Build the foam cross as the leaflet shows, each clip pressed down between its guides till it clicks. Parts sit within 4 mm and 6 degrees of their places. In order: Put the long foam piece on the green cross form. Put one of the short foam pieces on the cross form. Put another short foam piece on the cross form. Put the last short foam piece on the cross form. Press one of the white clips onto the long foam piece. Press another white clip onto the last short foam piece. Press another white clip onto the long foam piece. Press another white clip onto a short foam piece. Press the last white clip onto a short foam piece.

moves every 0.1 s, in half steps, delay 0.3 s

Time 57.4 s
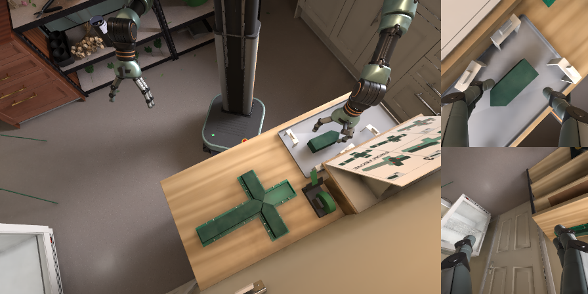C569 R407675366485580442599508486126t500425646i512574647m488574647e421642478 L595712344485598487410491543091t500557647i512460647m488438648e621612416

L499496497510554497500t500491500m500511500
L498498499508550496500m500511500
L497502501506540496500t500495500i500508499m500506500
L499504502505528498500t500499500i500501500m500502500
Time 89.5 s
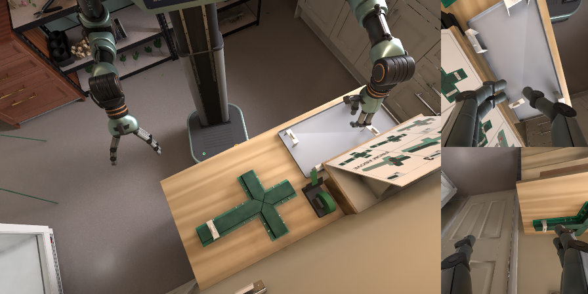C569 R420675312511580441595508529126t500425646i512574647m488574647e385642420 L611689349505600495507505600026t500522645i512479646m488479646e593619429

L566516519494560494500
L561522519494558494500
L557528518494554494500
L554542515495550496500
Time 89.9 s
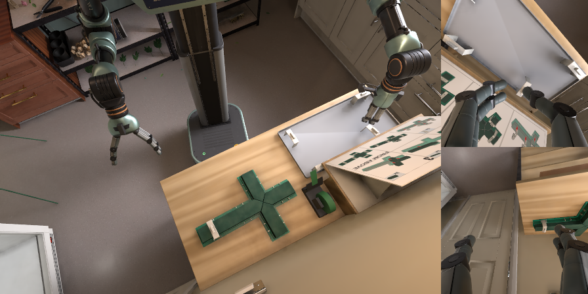C569 R420675313511580441595508529126t500425646i512574647m488574647e385642420 L625691353506599490549506587026t500522645i512479646m488479646e598611432

L546556514495544496500
L526556509497528497500
L511546506499514497500
L502526501
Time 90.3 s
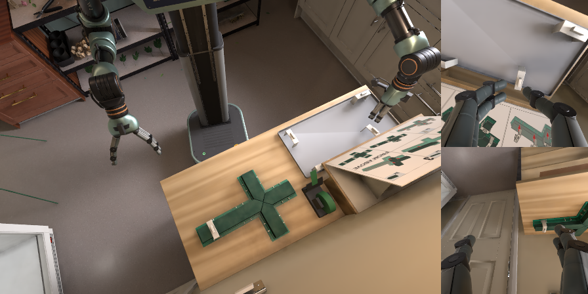C569 R420675313511580441595508529126t500425646i512574647m488574647e385642420 L637699356504599484577507563026t500522645i512479646m488479646e598612430

L497508501
hold
hold
hold
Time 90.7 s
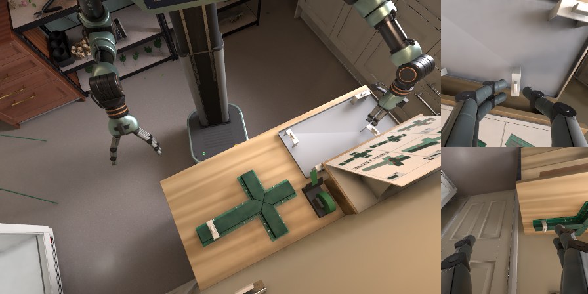C569 R420675312511580441595508529126t500425646i512574647m488574647e385642420 L640707356503598482583507555026t500522645i512479646m488479646e594619425

hold
hold
L496496501
hold
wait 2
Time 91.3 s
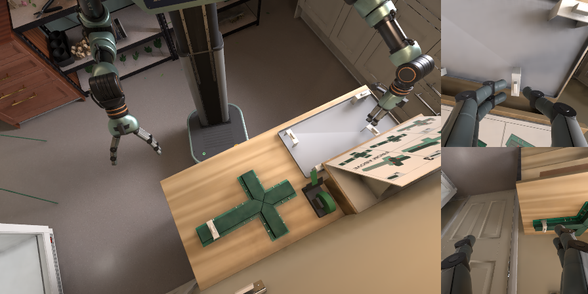C569 R420675312511580441595508529126t500425646i512574647m488574647e385642420 L640707357503598482583507555026t500522645i512479646m488479646e593619426

L503510497498502499500
L510522491
L512534483
L514540479
L511538481
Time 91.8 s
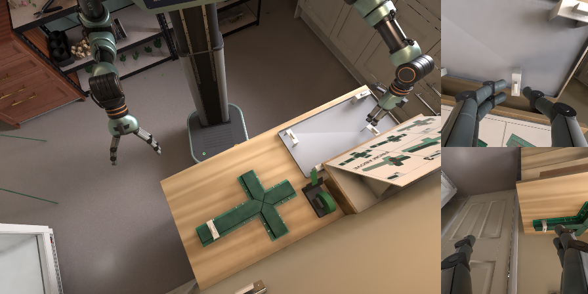C569 R420675313511580441595508529126t500425646i512574647m488574647e385642420 L640708356504598482584507555026t500522645i512479646m488479646e593620425

L508530484t500496500i500503500m500503500
L505518491t500495500i500504500m500504500
L501508498t500495500i500504500
Lt500499500i500500501m500500501
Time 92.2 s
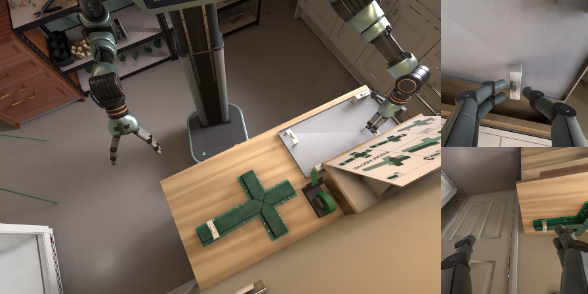C569 R420675312511580441595508529126t500425646i512574647m488574647e385642420 L643716352503598481584508554026t500522645i512479646m488479646e589625413

L497498501t500493498i500505499m500505499
Lt500497500i500503500m500503500
Lt500496500i500505500m500505500
Lt500497501i500504501m500504501
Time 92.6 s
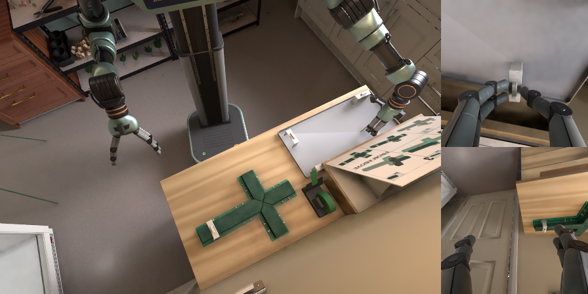C569 R420675312511580441595508529126t500425646i512574647m488574647e385642420 L644719351503598481584507554018t500517645i512483646m488482646e588625408

Lt500496500i500505500m500504500
Lt500498500i500505500m500505500
Lt500501500i500506500m500505500
Li500506500m500501500
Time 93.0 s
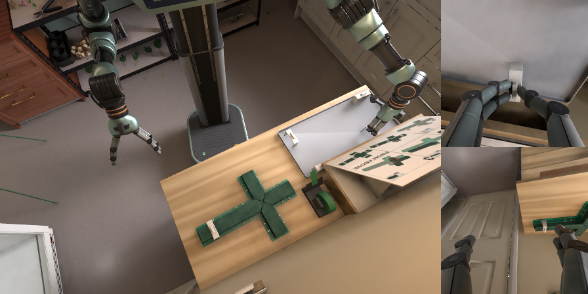C569 R420675312511580441595508529126t500425646i512574647m488574647e385642420 L644719351504598481584507554009t500513645i512487647m488487647e588625407

Lt500494498i500505498m500504498
Lt500481491i500512494m500513494
Lt500471484i500520489m500520490
Lt500470481i500524486m500523488
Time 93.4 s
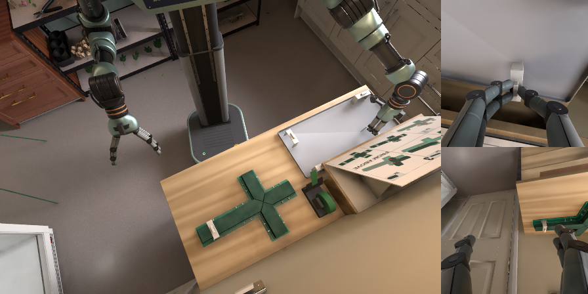C569 R420675312511580441595508529126t500425646i512574647m488574647e385642420 L644719351503598481584507554006t500514646i512490648m488490647e588625408

L498494506i500525486
L495486509
L492476512
L490466518
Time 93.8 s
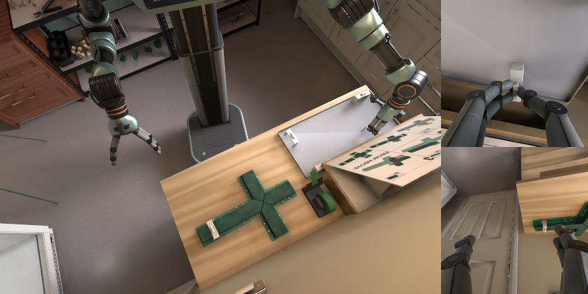C569 R420675312511580441595508529126t500425646i512574647m488574647e385642420 L644719351503598481584507554004t500512645i512490647m488492646e588625407

L486460521
L485454520
L489454513
L492450504
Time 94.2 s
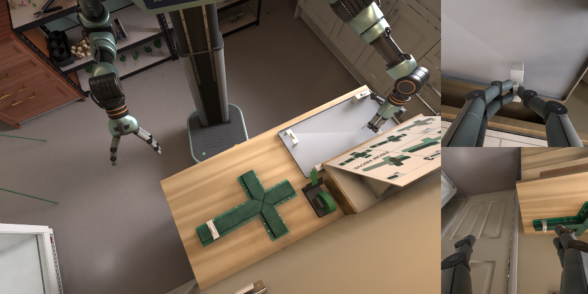C569 R420675312511580441595508529126t500425646i512574647m488574647e385642420 L643715353504598482584507554003t500512645i512490647m488492646e589624415

L489430494
L481408489
L469400481
L452408473499502502500
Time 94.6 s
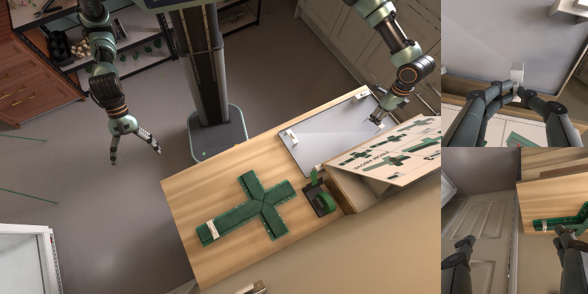C569 R420675313511580441595508529126t500425646i512574647m488574647e385642420 L641706355504598481584507554003t500512645i512490647m488492646e594619425

L437418461
L429432454499504502500
L425446448
L420454445500504500500
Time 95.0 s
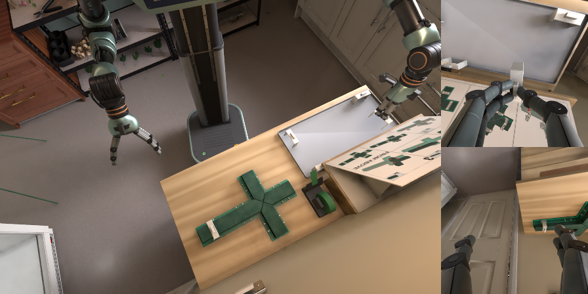C569 R420675313511580441595508529126t500425646i512574647m488574647e385642420 L635687351504598481584507554003t500512645i512490647m488492646e602604431

L415466445
L412474442500502500500
L410482441500502500500
L410486441500504500500
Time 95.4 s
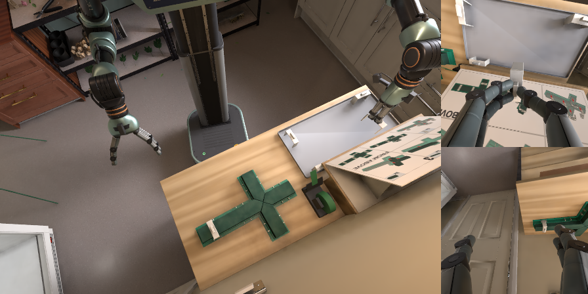C569 R420675312511580441595508529126t500425646i512574647m488574647e385642420 L619675341503598481585507552003t500512645i512490647m488492646e602605429

L408490441500504500500
L408494441500504500500
L410498441
L410502441500502500500
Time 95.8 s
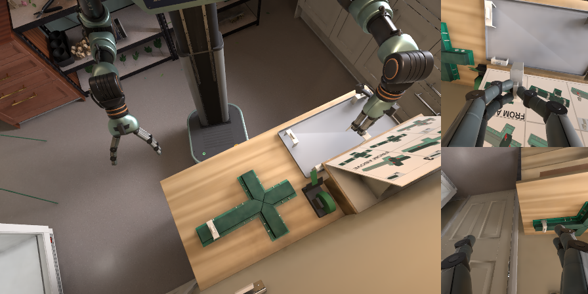C569 R420675312511580441595508529126t500425646i512574647m488574647e385642420 L601671328503598481586507550003t500512645i512490647m488492646e590623418

L410508441500504500500
L412512444
L413518444498502499500
L414528443498504499500
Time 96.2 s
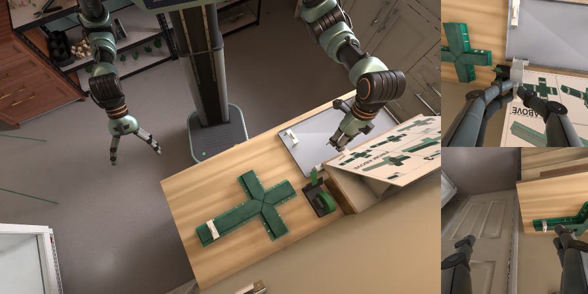C569 R420675312511580441595508529126t500425646i512574647m488574647e385642420 L583671315502598481587507548003t500512645i512490647m488492646e571637402

L419538446
L424548450500502500500
L433562455500502500500
L441576463
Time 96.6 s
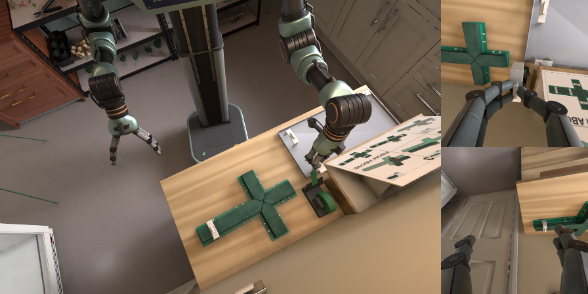C569 R419675312511580441595508529126t500425646i512574647m488574647e385642420 L564676303502598481588508546003t500512645i512490647m488492646e550642389

L458586475498502499500
L470590483
L484578492
L494554498
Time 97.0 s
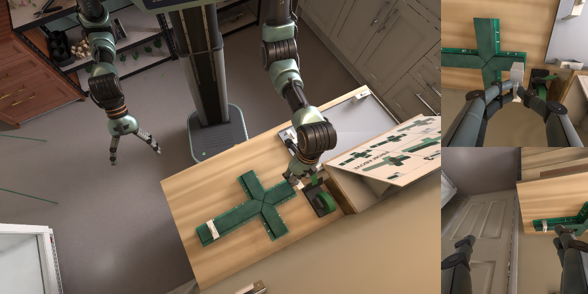C569 R419675312511580441595508529126t500425646i512574647m488574647e385642420 L550689293501598482589507545003t500512645i512490647m488492646e535641382

L500526500
L501506503
hold
hold
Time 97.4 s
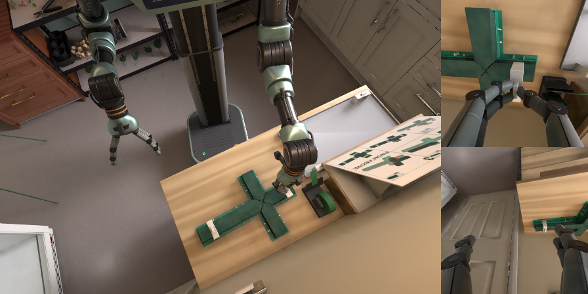C569 R419675312511580441595508529126t500425646i512574647m488574647e385642420 L545705290501598482589507544003t500512645i512490647m488492646e533641380

hold
hold
hold
L504498501
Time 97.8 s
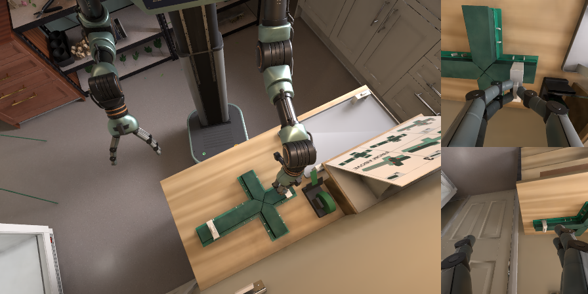C569 R419675312511580441595508529126t500425646i512574647m488574647e385642420 L546706290501598481589507544003t500512645i512490647m488492646e533641380

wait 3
L499510502501498504500
L499522502499498508500
L501532503
L501536503
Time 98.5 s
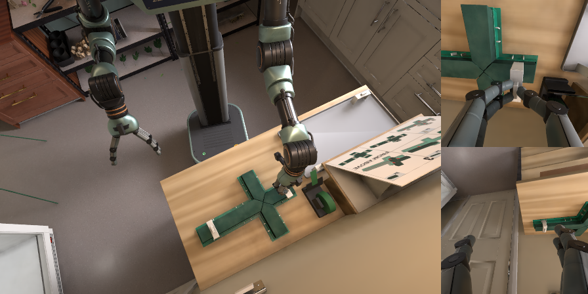C569 R419675312511580441595508529126t500425646i512574647m488574647e385642420 L546706290501598481589507544003t500512645i512490647m488492646e533641380

L499534502
L499528502
L499514502
hold
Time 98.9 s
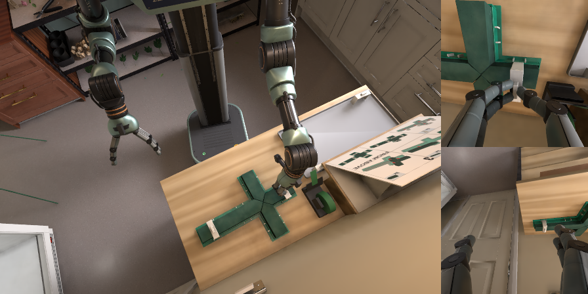C569 R419675312511580441595508529126t500425646i512574647m488574647e385642420 L546712290498598481589511545003t500512645i512490647m488492646e535640379

hold
hold
L501512503
L499524502
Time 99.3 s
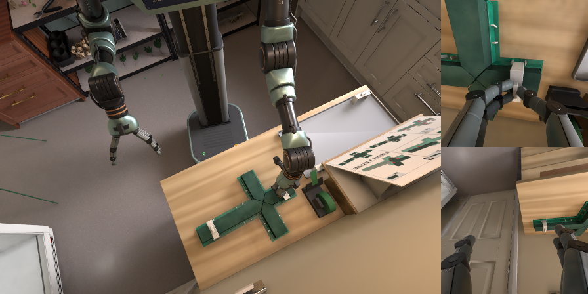C569 R419675312511580441595508529126t500425646i512574647m488574647e385642420 L546716290498598481589511545003t500512645i512490647m488492646e535639378

L499530502
L499526504
L501528504
L501526504
L499516504
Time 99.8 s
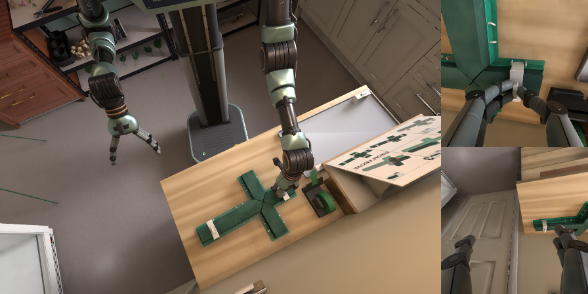C569 R419675313511580441595508529126t500425646i512574647m488574647e385642420 L546719290498598481589511545004t500511645i512490647m488492646e535638376

L499506504
L499500502
L499494502
hold
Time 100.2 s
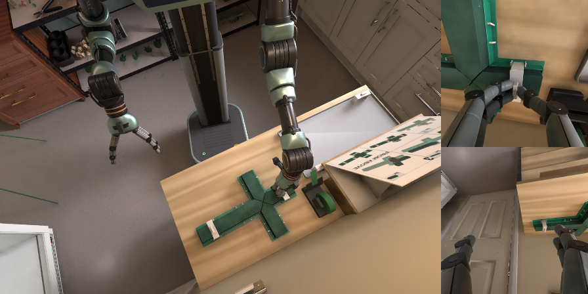C569 R419675313511580441595508529126t500425646i512574647m488574647e385642420 L546719290498598480589511545004t500511645i512490647m488492646e535638376

hold
L499494502
hold
hold
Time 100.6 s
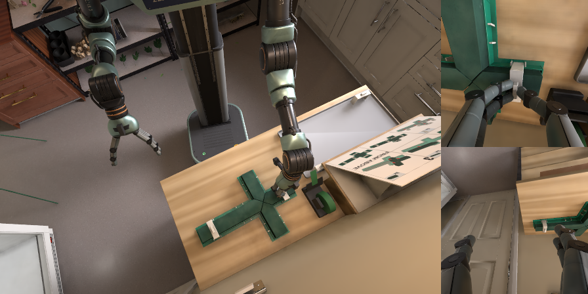C569 R419675312511580441595508529126t500425646i512574647m488574647e385642420 L546719290498598481589510545004t500511645i512490647m488492646e535639377

L499496502
Lt500471482i500525487m500522488
L499498502t500478488i500518491m500515492
Lt500494497i500504497m500501498
Lt500506500i500494499m500491500
Lt500508501i500492500m500490501
Lt500509501i500491501m500491501
Lt500505501i500496501m500496501
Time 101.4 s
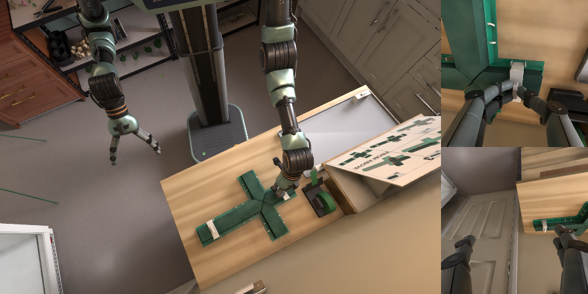C569 R419675312511580441595508529126t500425646i512574647m488574647e385642420 L546719290498598481589511545005t500512645i512489646m488490646e535639377

Lt500501500
L501496504
L501480504
L504462508t500504500i500496500m500496500
L512442527502500501500t500512500i500487500m500488500
